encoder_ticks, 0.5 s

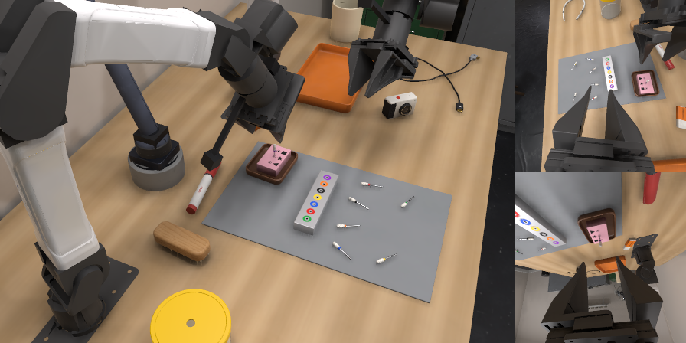R joints 67 2 111 31 80 -14, 191 65 108, 6 61 -79, -100 9 -1, 51. L joints 0 2 108 70 42 66, 323 148 182, 1 -74 -67, -92 27 -30, 30. Camera 443 -536 625, -30 67 -68, 91 41 0
2815,2068,3309,2402,2956,1887,51,2045,2069,3280,2840,2528,2803,30

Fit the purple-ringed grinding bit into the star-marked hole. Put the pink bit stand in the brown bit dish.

2815,2067,3300,2425,2955,1887,51,2045,2069,3280,2840,2528,2803,29
